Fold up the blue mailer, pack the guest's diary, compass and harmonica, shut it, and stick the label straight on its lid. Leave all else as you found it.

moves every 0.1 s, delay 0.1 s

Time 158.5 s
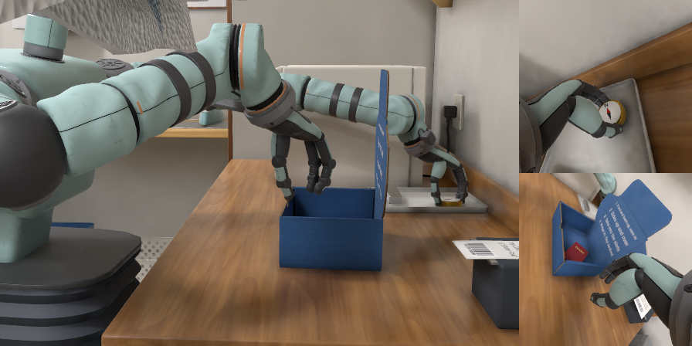C510 R513538459507600505579492561029t513518604i518560605m504560605e445517390 L595567574508598484410500456044t513489604i518433605m503432605e499512591

L497480500
L493469497500501500500
L490461494500503500500
L486457491500504500500
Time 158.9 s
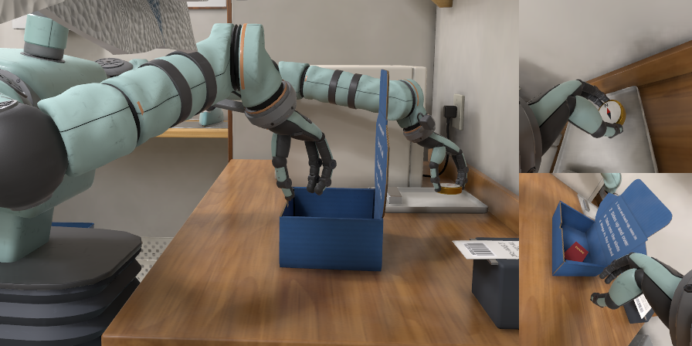C510 R513538459507600505579492561029t513518604i518560605m504560605e445517390 L594557573507598484410500457044t513489604i518433605m503432605e499506593

L482458489500504500500
L473464488500506500500
L463472487500508500500e484476526
L455483487500510501500
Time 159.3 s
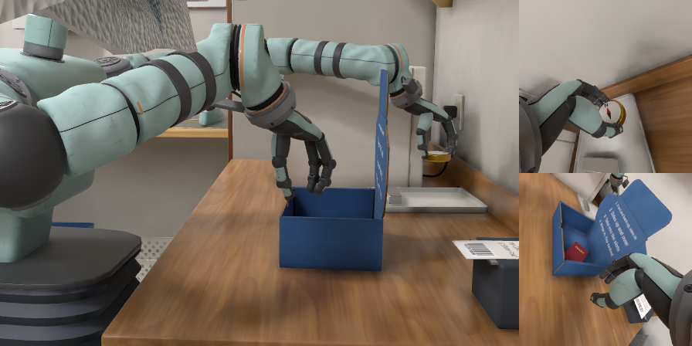C510 R513538459507600505579492561029t513518604i518560605m504560605e445517390 L585541568507598484407501464044t513489604i518433605m503432605e494495601

L450492487500511501500
L449497487499511501500
L450499488499511501500
L450500487500511501500
